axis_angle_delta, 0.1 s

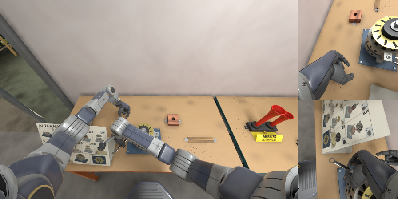R 358 165 121, -27 -27 -92, 59 71 -38, 1, tips 18 34 107, 19 54 108, 7 45 63, -10 43 56, -22 42 51. L 552 180 112, -44 15 -88, -53 75 39, 14, tips 15 -26 124, 15 -68 125, 7 -43 74, -10 -41 66, -22 -39 59. Base. Head 0 50. Camera 112 2 838, 64 0 -77, 0 -100 0

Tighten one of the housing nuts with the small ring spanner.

right position: -0.5 0.2 0.0; gripper: 0.0; thumb: 0.1 0.8 -0.4; index: 0.0 -0.4 -0.2; middle: 0.0 0.0 0.1; ring: 0.0 0.0 0.0; little: 0.1 0.0 0.0
left position: 0.0 0.0 0.0; gripper: 1.4; thumb: 0.0 0.0 0.1; index: 0.0 0.1 0.0; middle: -0.1 0.0 0.0; ring: 0.0 0.0 0.0; little: 0.1 0.1 0.0
base: 0.0 0.0 0.0
